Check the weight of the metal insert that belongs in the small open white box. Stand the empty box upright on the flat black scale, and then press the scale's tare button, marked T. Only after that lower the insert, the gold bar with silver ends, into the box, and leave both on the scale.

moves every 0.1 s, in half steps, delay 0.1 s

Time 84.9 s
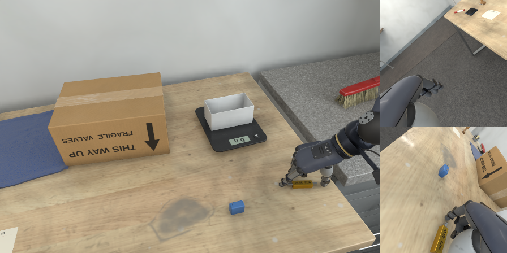C540 R568653368499599514400499502062t515495624i515599625m506543575r490540566l479539560e644552392 L542587253500600500597500522096t515512623i521394624m504394625r487393622l472396602e570547178

hold
Rt500505500i500495500
hold
Rt500504500i500496500
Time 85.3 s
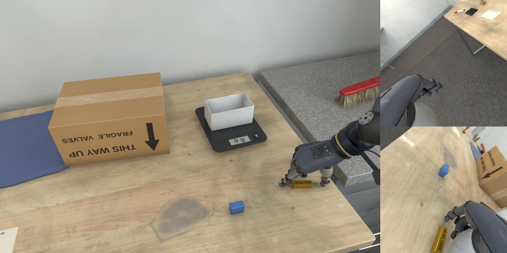C540 R568653368499599514400499502055t515498624i515594626m506543575r490540566l479539560e644552392 L542587253500600500597500522096t515512623i521394624m504394625r487393622l472396602e570547178

Rt500505500i500496500
Rt500505500i500496500
Rt500505500i500496500
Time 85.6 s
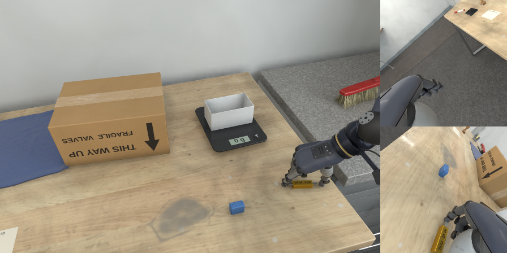C540 R568653368499599514400499502051t515501624i515591626m506543575r490540566l479539560e644552392 L542587253500600500597500522096t515512623i521394624m504394625r487393622l472396602e570547178

Rt500505500i500496500
Rt500505500i500496500
Rt500502500i500499500
Rt500506500i500496500m500500497r500501498l500500498
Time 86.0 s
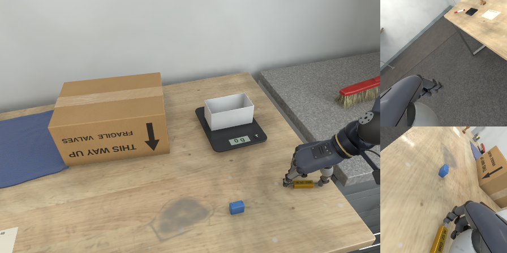C540 R568653368499599514400499502048t515503624i515589625m506543575r490540566l479539560e644552392 L542587253500600500597500522096t515512623i521394624m504394625r487393622l472396602e570547178

R500486500r500500497
R500460500t501507500i500495500m500500497r500500497l500500497
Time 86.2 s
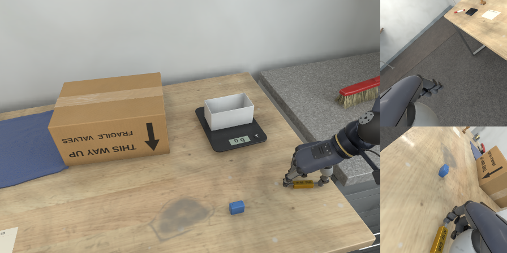C540 R568653368499599514400499502048t515503624i515589625m506544573r490540565l479539558e644551392 L542587253500600500597500522096t515512623i521394624m504394625r487393622l472396602e570547178

R497434503i501494500m500500497r500500497
R493416510i500494500m500500497l501501498
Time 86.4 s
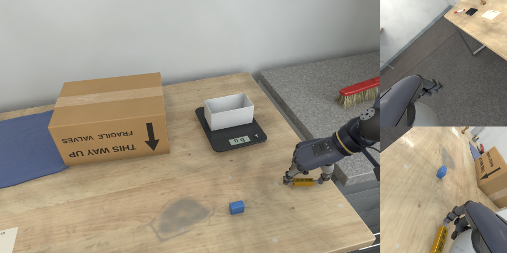C540 R567649369499599514400499502047t515504624i515589625m506544572r490540563l478539557e645549391 L542587254500600500597500522096t515512623i521394624m504394625r487393622l472396602e570547178

R481418530503496500500m500500497r500501498l501501498
R466436556504492501500
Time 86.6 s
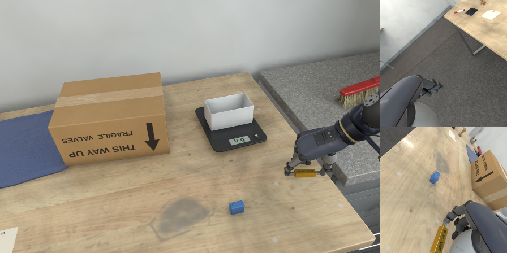C540 R566638370499599515400499501047t515504624i515589625m506544569r490540561l479540556e647536388 L542587253500600500597500522096t515512623i521394624m504394625r487393622l472396602e570547178

R453450575506492500500
R447458583506492500500
